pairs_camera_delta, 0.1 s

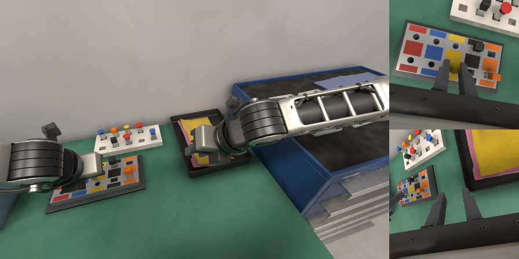R 3 57 453, -50 32 81, 87 15 47, 29. L -273 115 468, -16 31 94, 96 -19 23, 17. Base. Head -20 40. Camera 465, 0 -77 -64

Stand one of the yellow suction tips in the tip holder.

R: position x=+0 y=+0 z=+0 | L: position x=+0 y=+1 z=+2 grip=-17 | base forward=+0 left=+0 turn_left=+0.0
